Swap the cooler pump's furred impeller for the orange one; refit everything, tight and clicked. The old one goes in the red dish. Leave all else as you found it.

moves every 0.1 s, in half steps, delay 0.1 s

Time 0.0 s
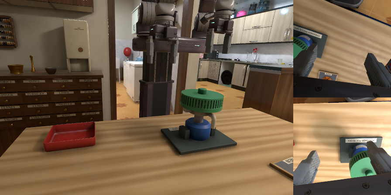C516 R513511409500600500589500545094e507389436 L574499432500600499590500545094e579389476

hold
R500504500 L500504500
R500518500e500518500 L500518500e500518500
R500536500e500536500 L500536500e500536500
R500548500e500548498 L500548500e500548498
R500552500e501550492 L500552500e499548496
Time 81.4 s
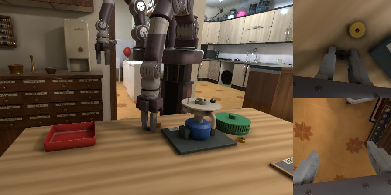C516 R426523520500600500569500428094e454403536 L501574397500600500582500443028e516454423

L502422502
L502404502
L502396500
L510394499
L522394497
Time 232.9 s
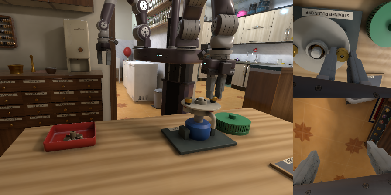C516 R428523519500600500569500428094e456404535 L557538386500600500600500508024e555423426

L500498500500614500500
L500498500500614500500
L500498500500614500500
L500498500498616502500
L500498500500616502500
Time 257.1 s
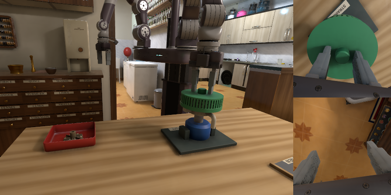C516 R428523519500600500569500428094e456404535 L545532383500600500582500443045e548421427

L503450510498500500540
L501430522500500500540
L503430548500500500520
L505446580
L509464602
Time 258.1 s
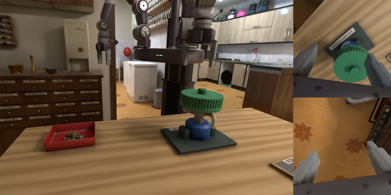C516 R428523520500600500569500428094e456404535 L547512412500600499582499443094e550401454

hold
hold
hold
hold
L502500502
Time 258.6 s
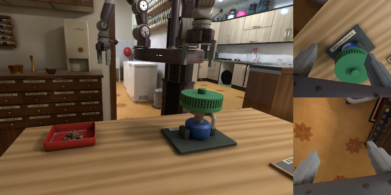C516 R428523519500600500569500428094e456404535 L547512412500600500582500443094e550400456

hold
hold
hold
hold
hold
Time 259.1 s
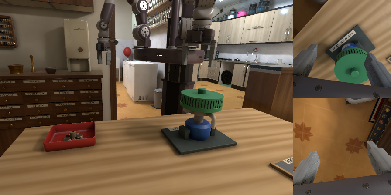C516 R428523519500600500569500428094e456404535 L547512412500600500582500443094e550400456

done
